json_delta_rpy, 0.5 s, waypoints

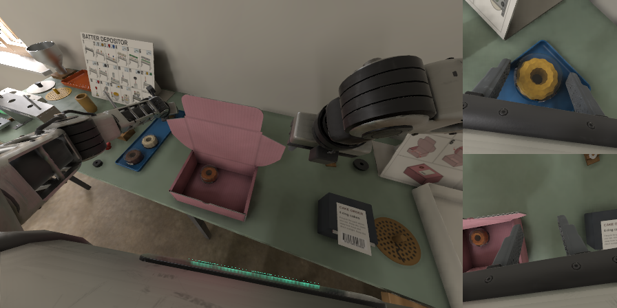R 358 -121 254, 44 -5 -90, -11 -99 0, 50. L 677 416 31, 66 32 -68, 44 -90 0, 81. Base. Head 9 54. Camera 113 11 536, 58 9 -81, 15 -99 0

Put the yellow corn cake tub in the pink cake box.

{"right": {"position": {"x": -0.3, "y": 0.1, "z": 0.1}}, "left": {"position": {"x": -0.2, "y": 0.1, "z": -1.6}, "rotation": {"roll": 0.0, "pitch": -0.1, "yaw": 0.5}, "grip": 0.57}, "base": {"forward": -0.1, "left": 0.0, "turn_left": 0.0}}
